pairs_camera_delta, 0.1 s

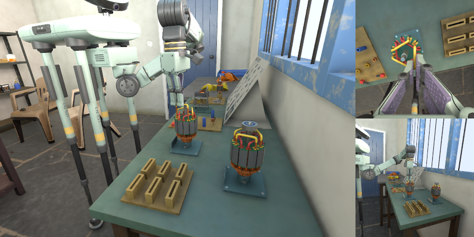R 2 -58 573, 6 93 37, -53 35 -77, 3. Base. Camera 341, -5 -93 -37

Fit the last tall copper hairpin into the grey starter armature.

position x=+2 y=+20 z=+8 rotation rx=+0.1 ry=-0.1 rz=+0.2 grip=-3 | base forward=+0 left=+0 turn_left=+0.0
